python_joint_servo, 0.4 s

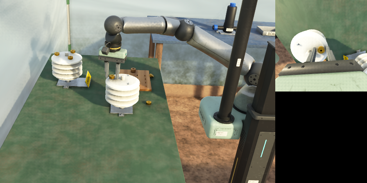R joints -57 69 88 65 -70 97 -44, 42 637 164, 0 0 -100, 23 97 0, 34. Torso joints 495. Base. Camera -1235 608 774, 88 -6 -47, -3 -100 6
arm.servo_j([-0.990, 1.199, 1.528, 1.134, -1.215, 1.685, -0.768])
arm.gripper.move(0.034)
torso.move(0.495)
base.move(0.000, 0.000, 0.000)

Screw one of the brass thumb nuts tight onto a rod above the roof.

arm.servo_j([-0.994, 1.242, 1.601, 1.127, -1.282, 1.735, -1.717])
